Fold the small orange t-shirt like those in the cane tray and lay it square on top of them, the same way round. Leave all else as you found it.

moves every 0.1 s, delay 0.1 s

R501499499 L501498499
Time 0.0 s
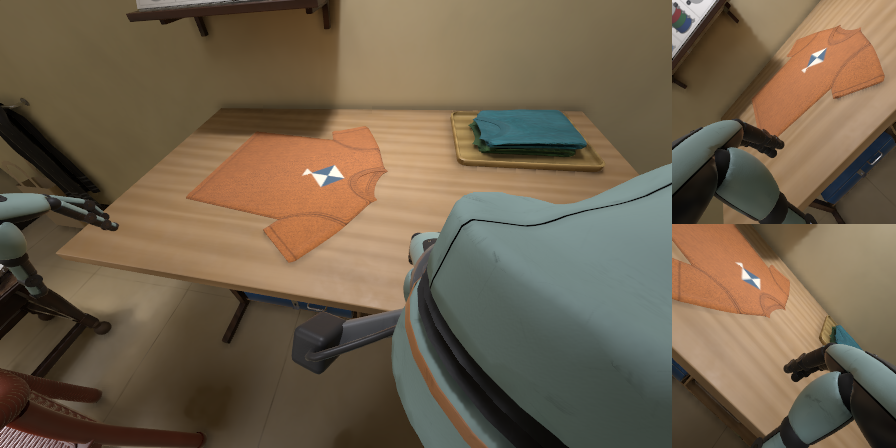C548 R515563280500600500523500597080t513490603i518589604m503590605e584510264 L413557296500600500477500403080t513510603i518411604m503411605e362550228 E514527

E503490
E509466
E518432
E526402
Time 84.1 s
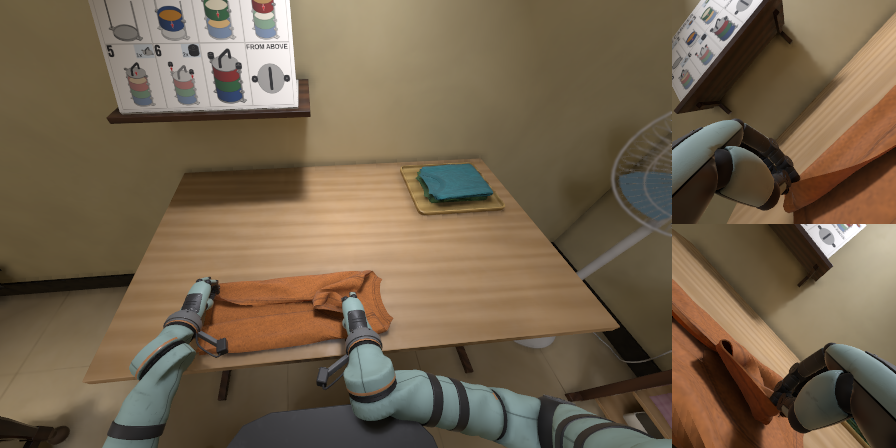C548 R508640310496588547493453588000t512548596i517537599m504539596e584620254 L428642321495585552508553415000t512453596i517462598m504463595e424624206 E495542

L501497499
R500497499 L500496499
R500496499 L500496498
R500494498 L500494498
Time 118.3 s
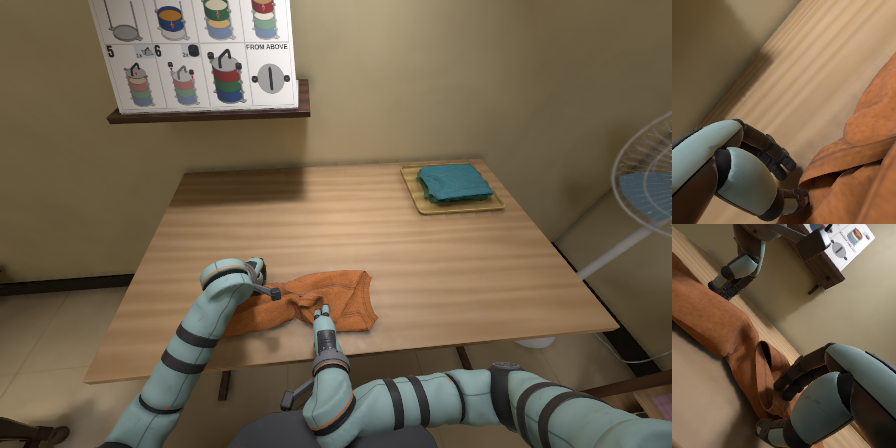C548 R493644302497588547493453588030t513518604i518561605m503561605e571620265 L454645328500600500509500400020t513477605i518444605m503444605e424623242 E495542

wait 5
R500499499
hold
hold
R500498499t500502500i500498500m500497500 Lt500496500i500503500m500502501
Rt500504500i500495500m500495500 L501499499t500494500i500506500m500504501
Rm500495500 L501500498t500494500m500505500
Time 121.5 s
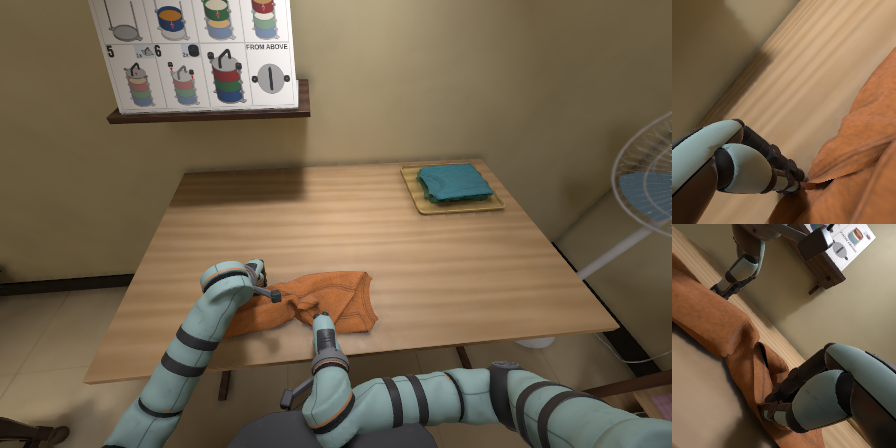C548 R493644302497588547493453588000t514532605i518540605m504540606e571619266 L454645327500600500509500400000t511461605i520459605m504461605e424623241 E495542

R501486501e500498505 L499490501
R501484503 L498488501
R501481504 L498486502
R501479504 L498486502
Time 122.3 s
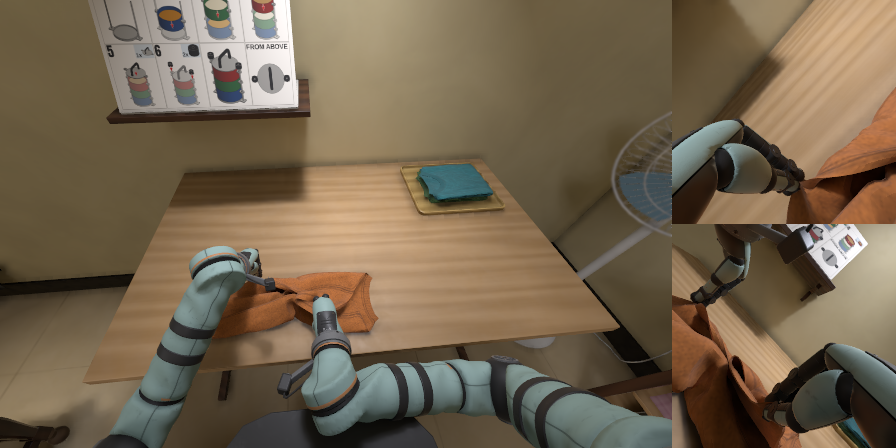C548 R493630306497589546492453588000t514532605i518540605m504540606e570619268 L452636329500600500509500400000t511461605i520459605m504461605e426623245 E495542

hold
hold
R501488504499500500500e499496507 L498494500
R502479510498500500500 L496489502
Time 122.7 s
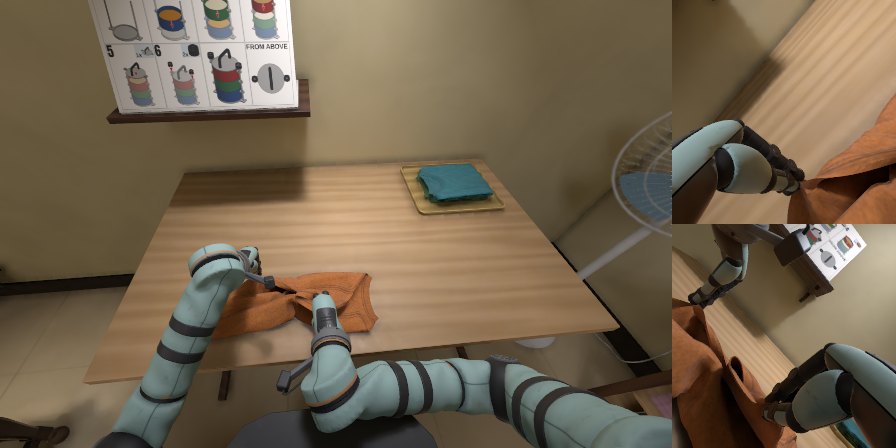C548 R493629306497589546492454588000t514532605i518540605m504540606e570619268 L452635330500600500509500400000t511461605i520459605m504461605e426623246 E495542

R502476512497500500500 L496487503
R501476512497500500500 L496487502
R501477513497500500500 L496487502e498497508
R501478513498500500500 L496487502
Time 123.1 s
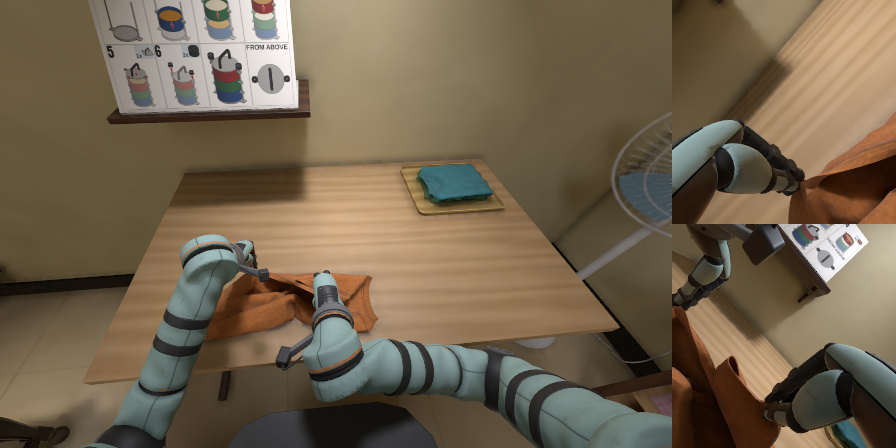C548 R494619312496591542492458590000t514532605i518540605m504540606e567618271 L450630331500600500509500400000t511461605i520459605m504461605e426622248 E495542

R501478513498500499500 L496488503
R502479513497500499500e490496510 L496488503
R502481513497500500500e491495511 L496488502e498497509
R501481513498500500500e490495509 L496488503e494495509
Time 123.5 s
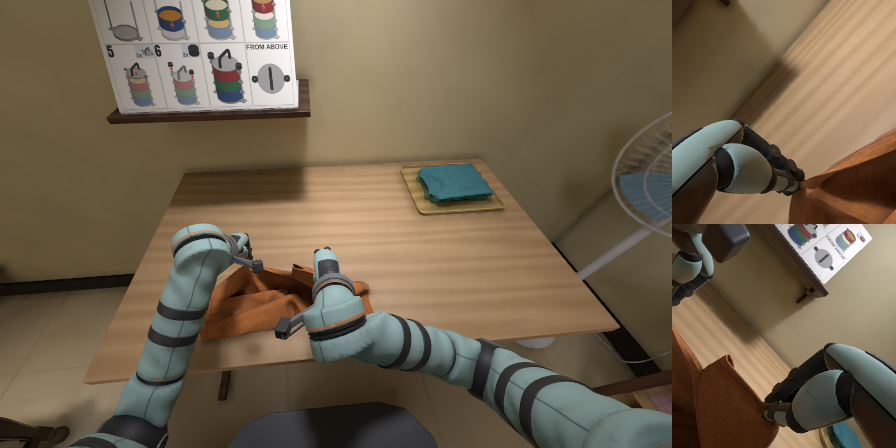C549 R495610318497593538492462592000t514532605i518541605m504540606e563616274 L448625332500600500509500400000t511461605i520459605m504461605e426621251 E495542

R501482514498500500500e490495508 L496488503e496495509
R501483514498500500500e490494509 L497488502e499496508
R502484514498501500500e490494509 L497488503e497495509
R502485514498500500500e491493510 L497489503e494494509
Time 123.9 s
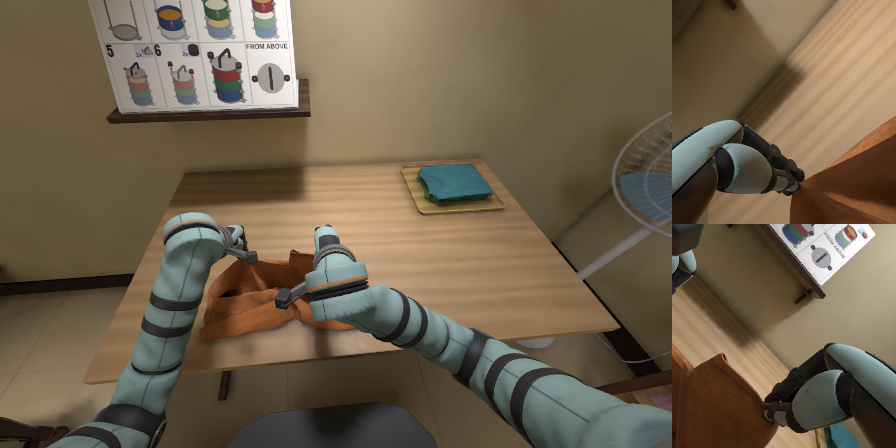C549 R495603324497594534492466594000t514532605i518541605m504540606e558614277 L447621334500600500509500400000t511461605i520459605m504461605e425619255 E495542

R501485514498500500500e492492510 L497489503e496495509
R501486515498500499500e491491511 L497489504
R501486515498500499500e492491511 L497489503
R502486515498500500500e493490511 L497489503
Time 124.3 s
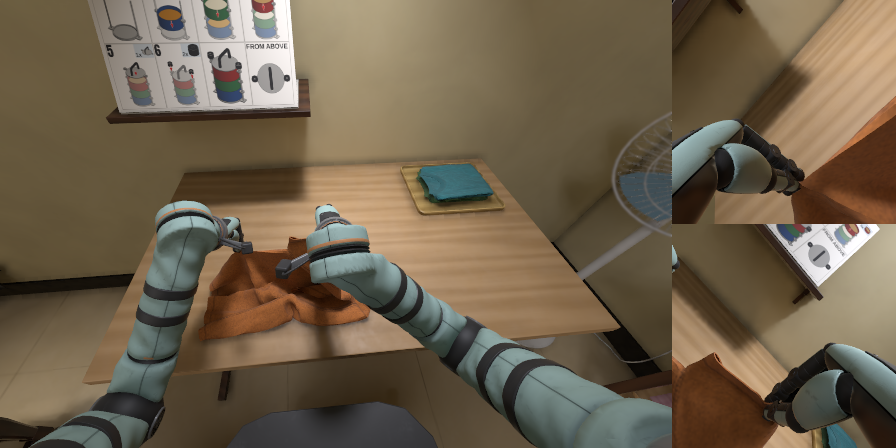C549 R495598331498595530492470595000t514532605i518541605m504540606e554611281 L445617336500600500509500400000t511461605i520459605m504461605e423617258 E495542

R502487515498500500500e494490511 L497490503
R502487515498500500500e496489512 L497490504
R501488515498500500500e500485516 L497489504
R501488516498500500500e505482519 L498490504
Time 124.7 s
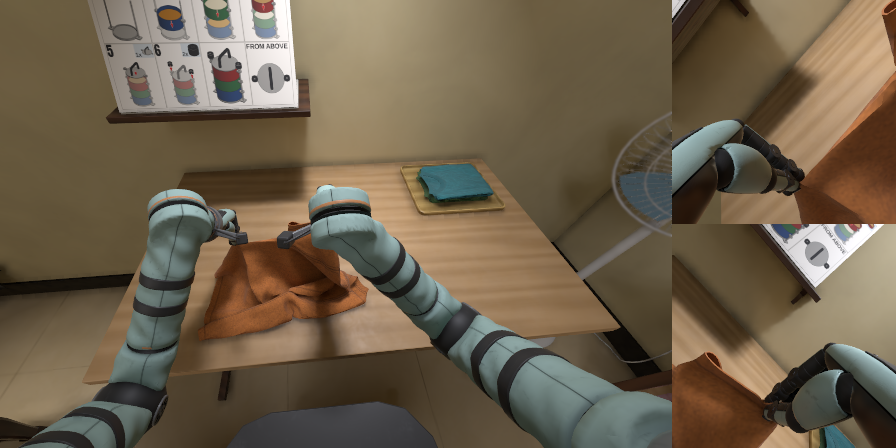C549 R496593338498596526492474596000t514532605i518541605m504540606e551607286 L443613338500600500509500400000t511461605i520459605m504461605e424615261 E495542

R502489516497500500500e508480520 L498490504
R502490516497500500500e509479520 L497490504
R502491516498500500500e506482516 L498490503
R501492515498500500500e503486512 L498491503
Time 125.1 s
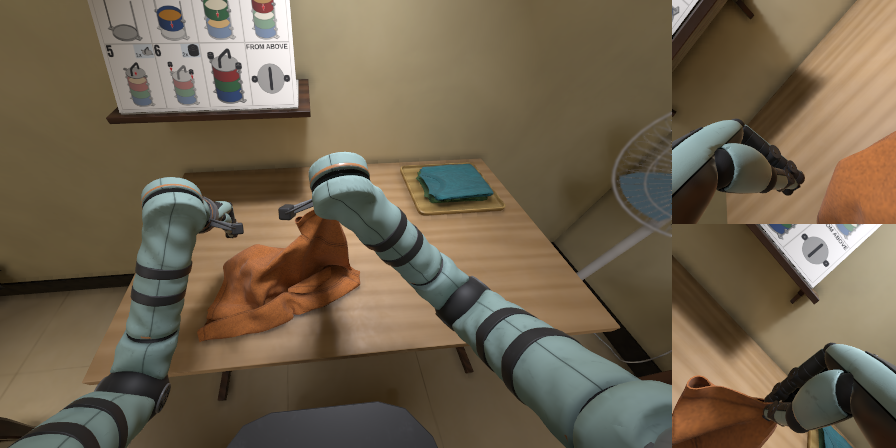C549 R496589346498597522492478597000t514533605i518541605m504540606e553599294 L442609340500600500509500400000t512460604i519461604m504461606e424614264 E495542

R501494509 L499493502
hold
Lt501503500i499497501m500498500
hold
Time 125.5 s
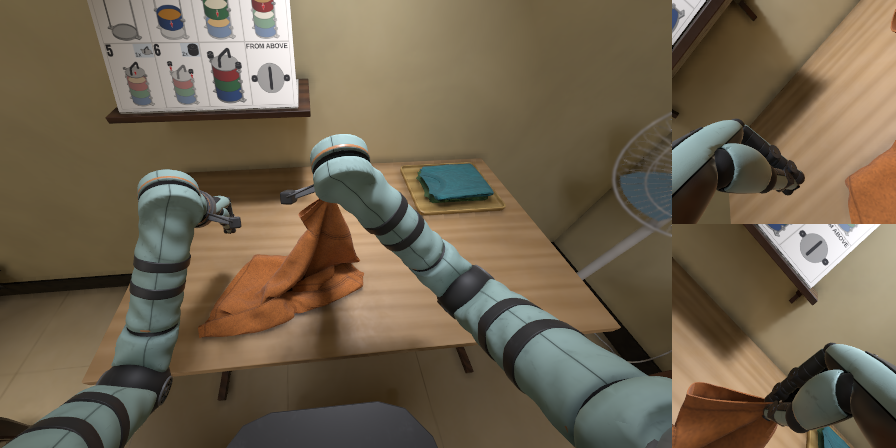C549 R496587349498598521492479597000t514533605i518541605m504540606e554595297 L442607341500600500509500400000t512460604i519461604m504460606e425612266 E495542

hold
hold
Lt501502500
L501503500t501505501i501496501m499496501
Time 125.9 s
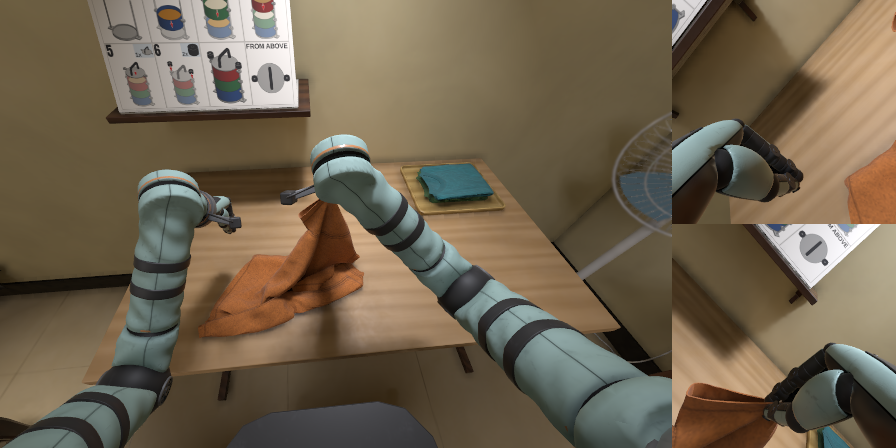C549 R496587349498598521492479597000t514533605i518541605m504540606e554595297 L442607341500600500509500400000t511461604i518459605m504458606e425612266 E495542

L502512503500501500500t500522503i502480503m499479504
L502518505500502500500t500542501i501460501m499460502
L503520506500503500500t501545498i501458499m500461500
L503519506i499470497
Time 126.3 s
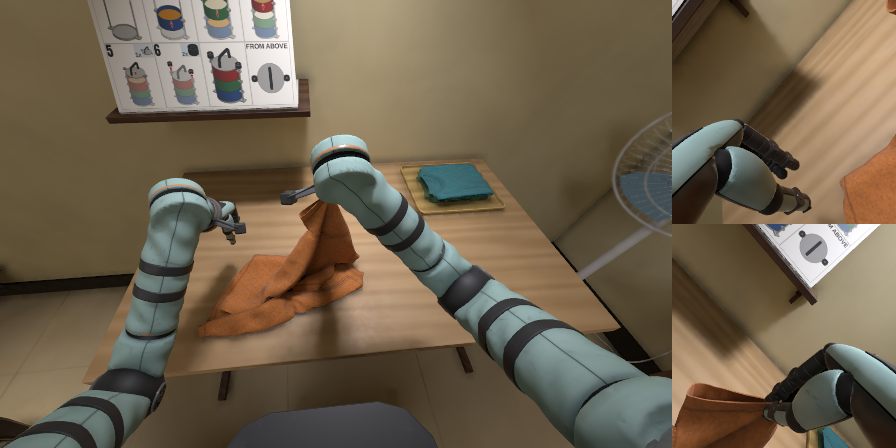C549 R496587349498598521492479597000t514533605i518541605m504540606e554595297 L442613343500600500507500400041t511487607i520436609m502432610e423613265 E495542

L503518505500502500500i499482496m501485497
L503517504500503500500
L503515504t501502500i499496499m501496498
L503513504501502500500
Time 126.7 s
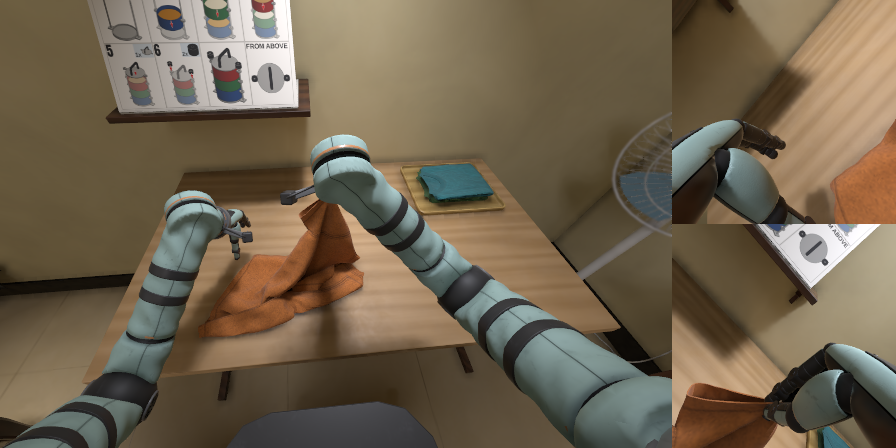C549 R496587349498598521492479597000t514533605i518541605m504540606e554595297 L444622345499600499503499400080t512511603i519412605m503411606e420614263 E495542

L503512504501503500500
L503511503
L503510503500501499500
L503509503500502499500
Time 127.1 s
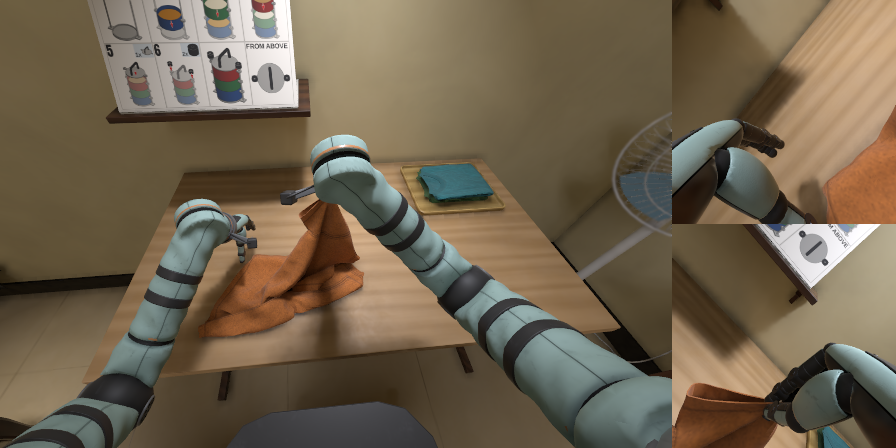C549 R496587349498598521492479597000t514533605i518541605m504540606e554595297 L445628348500600500500500400080t513511603i518411604m504410605e419614262 E495542

L503508503
L503507502500501500500
L503507502500501500500
L503506502500502500500
